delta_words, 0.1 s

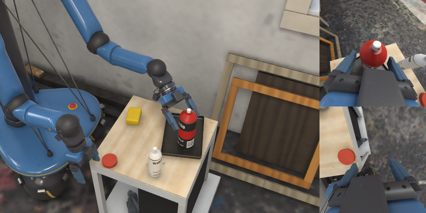R -239 1158 792, 19 98 -8, -38 0 -92, 94. L 114 1080 960, 51 61 -61, -77 0 -64, 94. Camera 1709, 1 72 69, 100 -1 0

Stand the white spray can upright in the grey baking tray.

R right 0 L left 25 up 22 away 22
